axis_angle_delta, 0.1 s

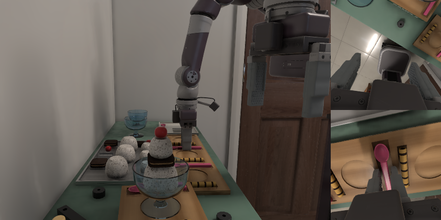R 450 -207 24, -1 0 -100, -34 -94 0, 21. L 495 186 220, 0 0 -100, 0 -100 0, 94. Base. Camera 797 450 272, -38 -91 -18, -92 38 1

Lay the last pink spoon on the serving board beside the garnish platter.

right position: -0.1 -0.1 0.5
left position: 0.0 0.0 0.0; rotation: -0.11 -0.99 0.01 0.1
base: 0.0 0.0 0.0
